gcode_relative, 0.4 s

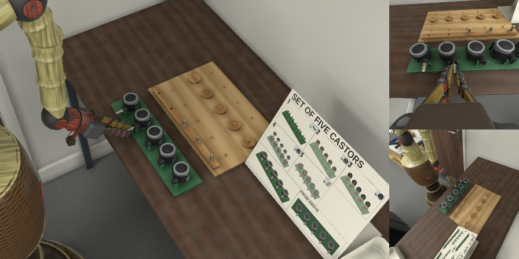R 476 173 40, 67 22 -71, 31 -95 0, 9. Base. Camera 432 -1048 1491, 14 62 -77, 97 -23 -1

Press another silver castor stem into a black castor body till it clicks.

G91 G1 X13.1 Y4.1 Z0.6 A0.0 B0.0 C0.0 S0.0
